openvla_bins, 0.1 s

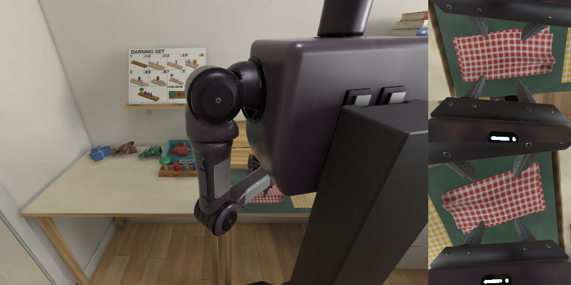R 211 180 969, -6 91 41, -98 -14 17, 66. L 188 227 881, 0 79 61, 98 13 -16, 65. Base. Camera 1482, -2 -88 -48

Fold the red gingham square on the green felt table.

126 130 130 126 120 120 152 130 130 130 128 120 120 152 128 128 128
